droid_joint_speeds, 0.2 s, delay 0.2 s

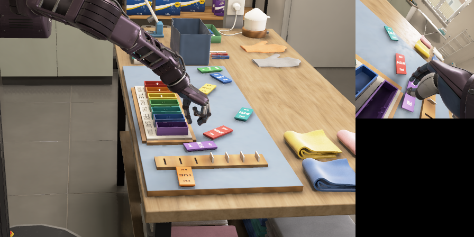R joints 98 58 -131 102 41 -37 79, 527 -279 91, 0 0 -100, 100 -4 0, 14, tips 13 26 105, 20 53 105, 5 53 105, -8 34 55, -18 33 50. Torso joints 742. Base. Camera 219 -1770 773, 16 90 -41, 99 -15 5

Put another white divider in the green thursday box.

[0.12, -0.11, -0.55, -0.84, 1.31, 0.83, -1.32, 0.82, 0.000, 0.000, 0.000, 0.000, 0.000, 0.000, 0.000, 0.000, 0.000, 0.000, 0.000, 0.000, 0.000, 0.000, 0.000, 0.000, 0.000, 0.000, 0.00]
